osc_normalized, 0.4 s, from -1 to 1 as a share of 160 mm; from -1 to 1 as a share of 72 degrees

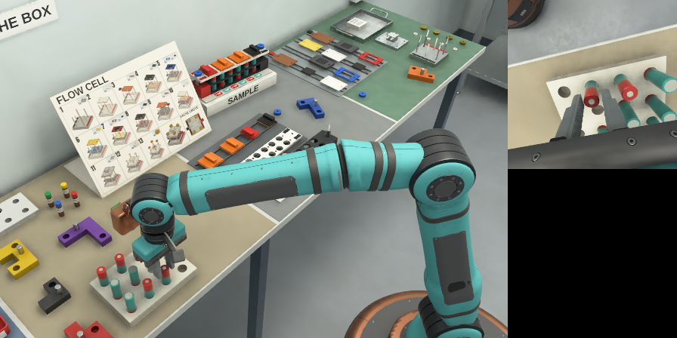R 412 652 76, 0 0 -100, -30 95 0, 27. Camera -273 859 1030, 62 -40 -68, -51 -86 3

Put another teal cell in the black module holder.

[0.000, -0.001, -0.014, 0.000, 0.000, 0.000, 0.51]
